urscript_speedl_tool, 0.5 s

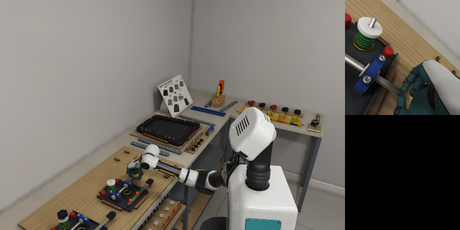R -192 942 1193, 0 100 0, -89 0 47, 0, tips 18 34 106, 19 56 108, 6 43 70, -9 40 62, -21 39 57. Base. Camera 1773, 1 42 91, 100 -2 0

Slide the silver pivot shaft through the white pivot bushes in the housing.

speedl(in_tool([0.027, -0.001, -0.001, 0.00, 0.00, 0.00]), a=5)
rq_move(255)
set_thumb([0.000, 0.000, 0.000])
set_index([0.000, 0.000, 0.000])
set_middle([0.000, 0.000, -0.008])
set_ring([0.000, 0.000, -0.005])
set_little([0.000, 0.002, -0.008])
set_base([0.000, 0.000, 0.000])
